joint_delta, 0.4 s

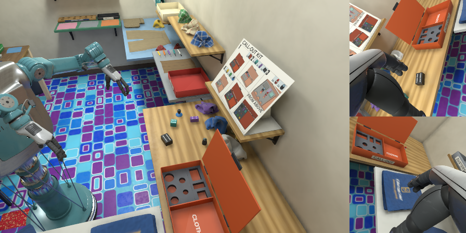R joints 113 19 -94 121 70 -91 102, 409 -20 362, 0 0 -100, 100 0 0, 96, tips 15 -12 123, 21 106 124, 4 106 125. L joints -7 67 39 128 71 -90 23, 371 428 346, 0 0 -100, -100 0 0, 96, tips 15 12 123, 21 -106 124, 4 -106 125. Torso joints 388. Base. Camera 1065 -294 1012, -33 67 -66, 90 44 0

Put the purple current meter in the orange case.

R500497500497501500500500 L500499500497500500496500 B593544613
